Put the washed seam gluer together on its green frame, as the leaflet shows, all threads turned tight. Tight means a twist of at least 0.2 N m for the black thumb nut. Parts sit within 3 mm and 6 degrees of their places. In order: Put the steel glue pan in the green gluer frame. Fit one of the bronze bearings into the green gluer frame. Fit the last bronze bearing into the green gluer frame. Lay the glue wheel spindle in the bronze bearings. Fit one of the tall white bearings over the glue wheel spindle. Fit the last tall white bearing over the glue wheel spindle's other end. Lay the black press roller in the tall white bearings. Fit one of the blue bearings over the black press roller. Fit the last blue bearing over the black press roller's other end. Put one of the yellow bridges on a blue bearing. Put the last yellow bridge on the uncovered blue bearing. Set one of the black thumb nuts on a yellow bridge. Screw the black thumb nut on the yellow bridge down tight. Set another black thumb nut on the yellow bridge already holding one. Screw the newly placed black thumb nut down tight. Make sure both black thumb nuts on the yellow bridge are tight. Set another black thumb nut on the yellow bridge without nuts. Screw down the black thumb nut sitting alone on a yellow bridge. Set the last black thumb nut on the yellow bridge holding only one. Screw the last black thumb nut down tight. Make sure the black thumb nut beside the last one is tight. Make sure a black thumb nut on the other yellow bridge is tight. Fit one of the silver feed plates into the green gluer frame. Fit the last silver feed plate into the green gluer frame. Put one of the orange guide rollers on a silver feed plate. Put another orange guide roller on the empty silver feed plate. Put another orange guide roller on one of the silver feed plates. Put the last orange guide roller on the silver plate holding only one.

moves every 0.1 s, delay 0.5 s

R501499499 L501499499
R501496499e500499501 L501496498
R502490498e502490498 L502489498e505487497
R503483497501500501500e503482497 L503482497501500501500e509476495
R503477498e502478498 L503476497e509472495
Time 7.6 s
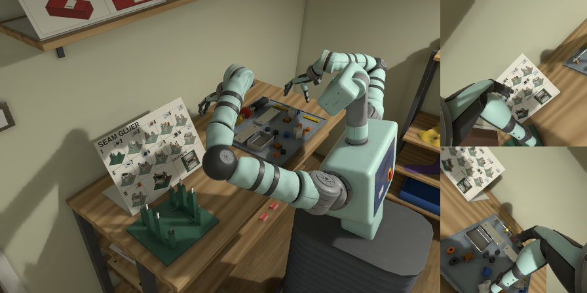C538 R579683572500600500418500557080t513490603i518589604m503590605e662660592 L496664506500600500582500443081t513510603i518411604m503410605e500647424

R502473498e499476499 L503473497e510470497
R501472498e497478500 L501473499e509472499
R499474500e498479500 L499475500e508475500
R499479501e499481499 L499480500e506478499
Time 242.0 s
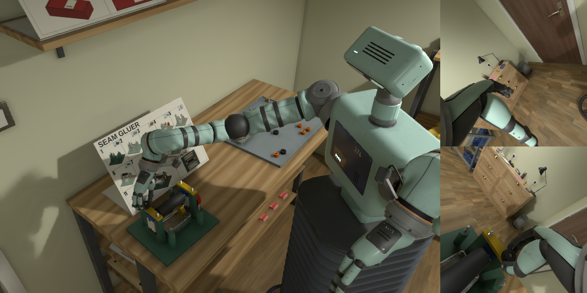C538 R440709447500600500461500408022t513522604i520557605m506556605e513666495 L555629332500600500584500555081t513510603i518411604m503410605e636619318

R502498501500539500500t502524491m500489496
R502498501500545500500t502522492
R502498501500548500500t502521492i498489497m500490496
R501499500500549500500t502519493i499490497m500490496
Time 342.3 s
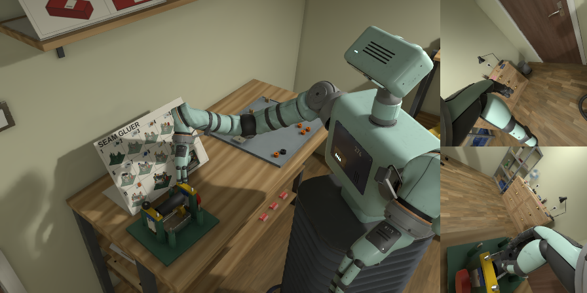C538 R469697462502600500486501401018t513523604i520554606m506555605e524684520 L555629332500600500584500555081t513510603i518411604m503410605e636619318

R491510487500496502500
R496510495
R499505499
R501500501
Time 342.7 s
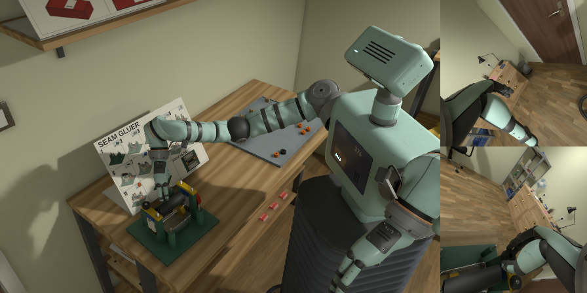C538 R454698442502600500503500400018t513523604i520554606m506555605e514668493 L555629332500600500584500555081t513510603i518411604m503410605e636619318

hold
hold
hold
hold
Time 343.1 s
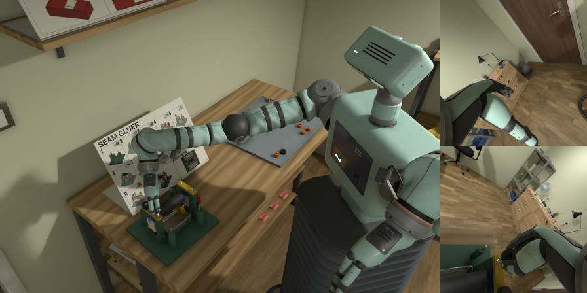C538 R450703437501600500507500400018t513523604i520554606m506555605e513661486 L555629332500600500584500555081t513510603i518411604m503410605e636619318

R503498502
R504498503
hold
hold
hold
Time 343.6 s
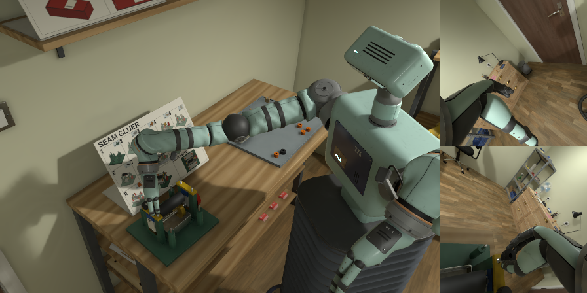C538 R450703437500600500507500400018t513523604i520554606m506555605e513662486 L555629332500600500584500555081t513510603i518411604m503410605e636619318

hold
hold
hold
hold
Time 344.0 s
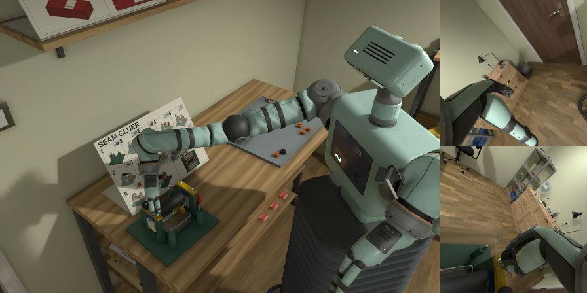C538 R451703437500600500507500400018t513523604i520554606m506555605e513663487 L555629332500600500584500555081t513510603i518411604m503410605e636619318

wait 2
R501500501
R501502502
R501503502
R501503502
R502503501
R502504501
R502504502
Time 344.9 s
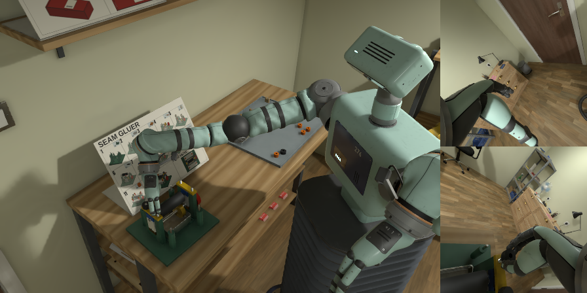C538 R451704437500600500507500400018t513523604i520554606m506555605e513663487 L555629332500600500584500555081t513510603i518411604m503410605e636619318

R502503502
R501503501
R501503501
R502502502
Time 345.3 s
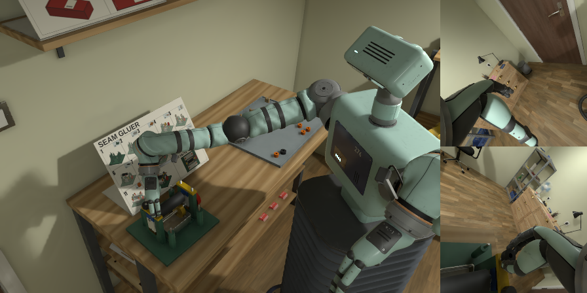C538 R451706437500600500507500400018t513523604i520554606m506555605e513664486 L555629332500600500584500555081t513510603i518411604m503410605e636619318

hold
hold
R500500502500516500500t503518494i499490496m499491496
R501500502500532500500t504524491i498487495m499488495
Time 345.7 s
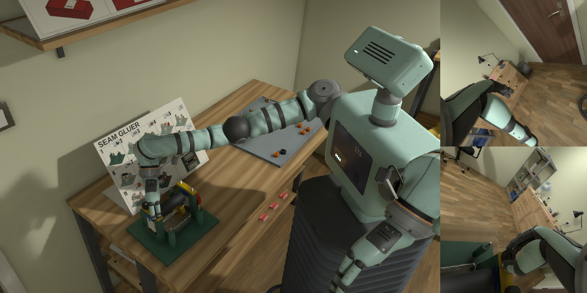C538 R451708437500600500507500400018t513523604i520554606m506554605e514664486 L555629332500600500584500555081t513510603i518411604m503410605e636619318

R502500502500539500500t503525491i498486495
R501500502500543500500
R501500502499546500500
R501500501499547500500t503525490
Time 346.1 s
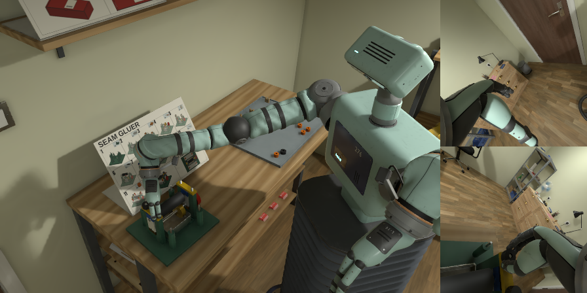C538 R450708437500600500504500400018t513523604i520554606m506554605e514664486 L555629332500600500584500555081t513510603i518411604m503410605e636619318

R501500501500547500500
R501500501500547500500
R501500501500547500500
R501500501500547500500e503499471
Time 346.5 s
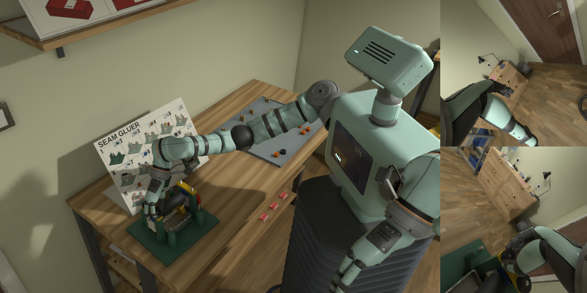C538 R451708437500600500438500422017t513524604i522553605m505554605e520682499 L555629332500600500584500555081t513510603i518411604m503410605e636619318

R501500501500547500500e498488472
R500500502500547500500 L501498502
R500500502500548500500
R500500502501548500500
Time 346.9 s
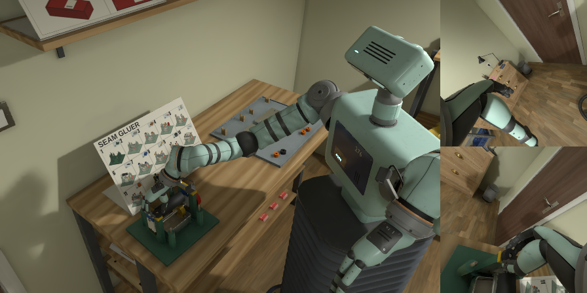C538 R451708437500600500402500481017t513524604i522553605m505554605e523686493 L556629332500600500584500555081t513510603i518411604m503410605e636618318

R501500501501536500500t502514496i498494498m500494498
R502499501t500501500i500501500m500501500
R502499502500492500500t501499500i500501500e499508509
R501499503500471500500t501499500i500501500m500501500
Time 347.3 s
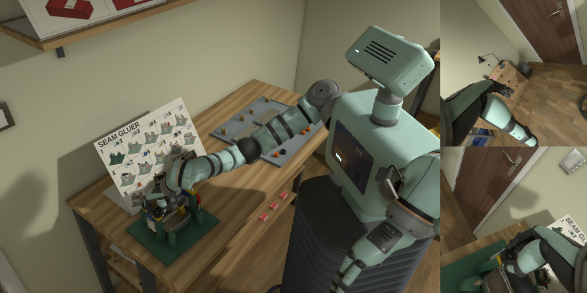C538 R451708437500600499414501551017t512523604i522552605m505553605e523680477 L556629332500600500584500555081t513510603i518411604m503410605e636618318

R501498502500458500500t500498500i500502500m500502500
R502498501500453500500t499498500i500503500m500503500e496519547
R502499501499452500500t499497500i500506500m500505500
R501499501499452500500t500498500i499505500
